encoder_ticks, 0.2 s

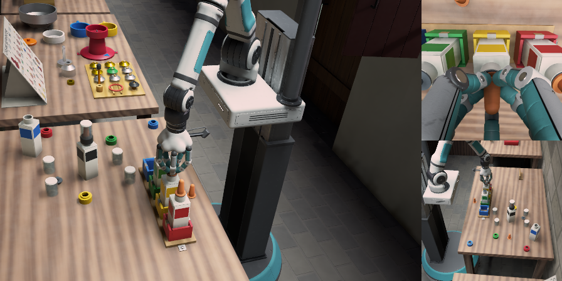R joints -42 22 126 0 32 5, 371 280 196, 0 0 -100, 80 60 0, 15, tips 0 -15 147, 15 -5 146, 10 13 147, -9 12 147, -16 -5 147. Torso joints 771. Base. Camera 737 1358 1093, -34 -75 -56, -94 34 11
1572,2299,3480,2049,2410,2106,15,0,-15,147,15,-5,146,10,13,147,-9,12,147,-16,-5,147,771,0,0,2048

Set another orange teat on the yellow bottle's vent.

1571,2302,3480,2048,2407,2114,17,0,-15,146,16,-5,146,10,14,146,-9,13,147,-16,-5,147,771,0,0,2048
